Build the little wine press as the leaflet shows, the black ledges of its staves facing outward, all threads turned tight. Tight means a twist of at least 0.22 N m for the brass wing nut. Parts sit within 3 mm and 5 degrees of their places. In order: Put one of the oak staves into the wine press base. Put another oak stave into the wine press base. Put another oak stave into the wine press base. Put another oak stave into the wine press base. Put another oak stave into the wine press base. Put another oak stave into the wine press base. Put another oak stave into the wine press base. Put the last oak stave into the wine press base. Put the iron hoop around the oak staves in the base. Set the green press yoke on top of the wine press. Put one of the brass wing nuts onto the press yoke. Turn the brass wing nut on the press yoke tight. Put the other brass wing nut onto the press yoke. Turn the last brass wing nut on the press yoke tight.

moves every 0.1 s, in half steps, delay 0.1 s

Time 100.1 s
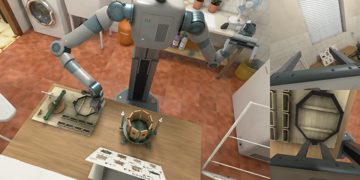C553 R460785409500600500526500597044e400688463 L649637417446507416418516555128e678714495

R498498501500500500460
R498498501500500500470
hold
R500494503
R500476503
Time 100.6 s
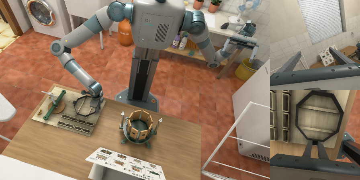C553 R460785409500600500526500597022e400688463 L649637417446507416418516555128e678714495

R498454501
R499432498500498503500
R501418494500494503500
R503402483500484503500
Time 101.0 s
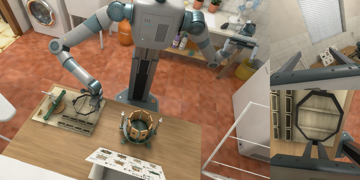C553 R459779409501600500526500597022e398685463 L649637417446507416418516555128e679714495

R506388471501472502500e491456464
R516382464501464502500e496456451
R526380461501462502500
R541382465501462502500
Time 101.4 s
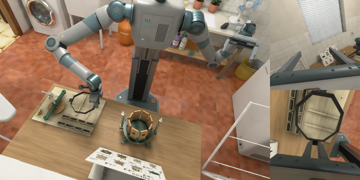C553 R461760405501600500511500599022e396678459 L649637417446507416418516555128e679714495

R554386465500462503500
R568392470500462503500
R577398473500462503500
R587404476500462500500e553482404
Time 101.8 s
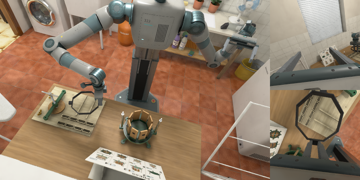C553 R469740398500600500488500599022e399674447 L649637417446507416418516555128e679714495

R593412479500462500500
R600420484500464500500e567468396
R607426486500462503500e574458391
R611432488500462503500e580438389
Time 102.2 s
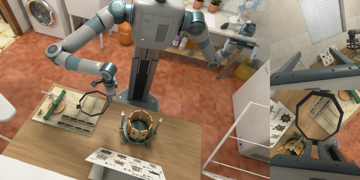C553 R486724394501600500465500594022e410670429 L649637417446507416418516555128e679714495

R615438490498462501500e585434396
R618446492498464501500e595432400
R620454494498462501500e604442409
R621462496498462501500e610462419
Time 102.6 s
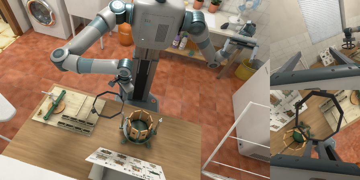C553 R507713391500600501444500583022e425659410 L649637417446507416418516555128e679714495

R625470498498462501500e614456426
R627482501497464500500e620454434
R624498500497464500500e619468445
R608530502497464500500
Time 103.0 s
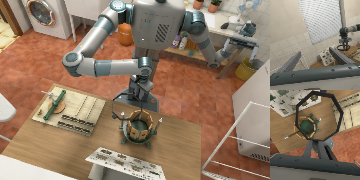C553 R529708390500600501426499567022e445651396 L650637417446507416418516555128e679714495

R584562503497468500500
R550594503497480500500
R518610501
R501606502
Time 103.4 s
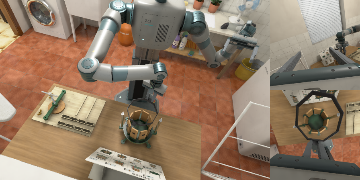C553 R546718391500600501414500551022e461655392 L650638417446507416418516555128e679714495

R494588502497500500500
R494554502
hold
R498502501
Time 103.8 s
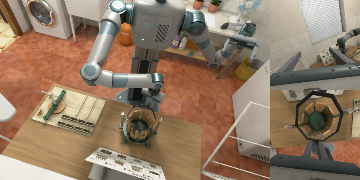C553 R547735391501600501413500550022e461666394 L649637417446507416418516555128e679714495

hold
R498496501497500502500
hold
hold
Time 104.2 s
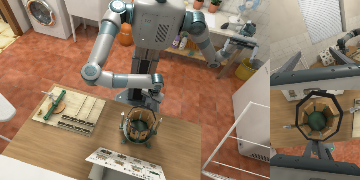C553 R547735391500600501413500550022e461666395 L650637417446507416418516555128e679714495

R497496502
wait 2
R495496504
hold
R497496502
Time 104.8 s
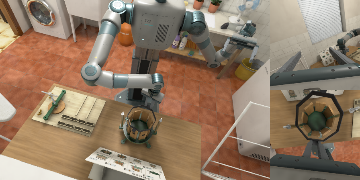C553 R546735391500600500413500550022e461666394 L650637417446507416418516555128e679714495

hold
hold
R500508500497500502500
R499522498
R499534498
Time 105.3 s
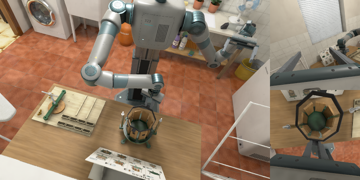C553 R546736391500600500413500550022e462666395 L650637417446507416418516555128e679714495

R497538500497500500500
R498538501
R497538502499502498500
R500534503
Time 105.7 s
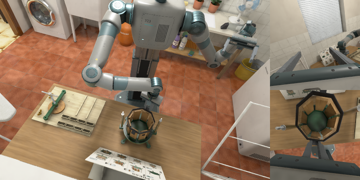C553 R547744390500600500413500550022e462670396 L650637417446507416418516555128e679714495

R497532502
R496528505501500502500e502510503
R498524504e502508503
Re501504502
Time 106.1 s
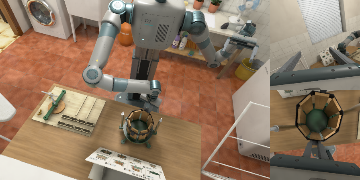C553 R546750390500600500414500551022e462674397 L649637417446507416418516555128e679714495

hold
hold
hold
hold
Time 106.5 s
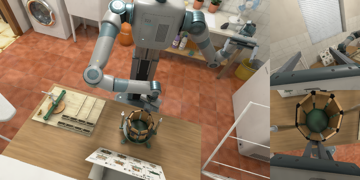C553 R546751390500600500414500551022e462674397 L650637417446507416418516555128e678714495

hold
hold
R500502503503500498520
hold
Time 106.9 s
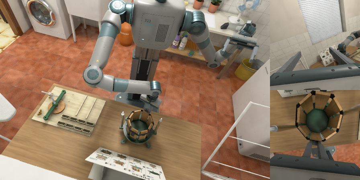C553 R546751390500600500414500551022e462674397 L650637417446507416418516555128e679714495

hold
hold
hold
hold
R504478512
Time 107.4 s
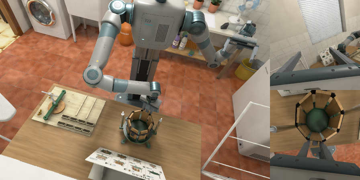C553 R547751390501600501414500551042e462675398 L650637417446507416418516555128e679714495

R504458522
R488442534496498501500
R460440544492496503500
R420454546488496507500
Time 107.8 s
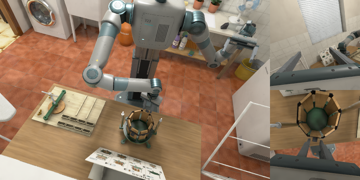C553 R547746393501600501414500550042e462672397 L650637417446507416418516555128e679714495

R390472543486494508520e414472518
R371490540487494509500e398476530
R364498535487494509500e394480541
R365504532487496509500e389486552
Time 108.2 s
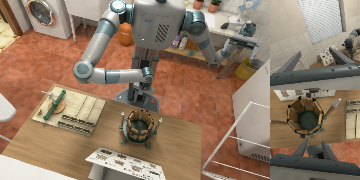C553 R533740400497600493412501548061e448668400 L650637417446507416418516555128e679714495

R366508531486496508500e387488563
R365512529486494508500e387488573
R365514529486494508500e386484581
R366514527486494508500e387484593
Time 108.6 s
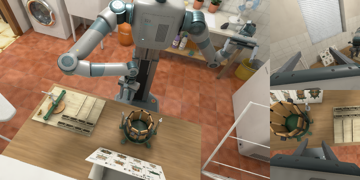C553 R506741406492598483410501545062e427665411 L650637417446507416418516555128e678714495

R365514525486496508500e391482605
R365516525484496509500e389478616
R365520522486494508500e398474627
R365522519486494508500e403468635
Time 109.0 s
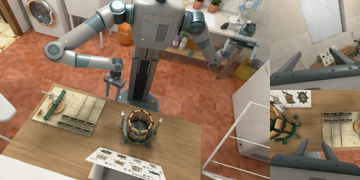C553 R482744410489596474409501542062e406662429 L649637417446507416418516555128e679714495

R367522521483494507500e413466646
R368520523483496507500e422464651
R373518524485496506500e438458645
R407512516489496505500e461468603
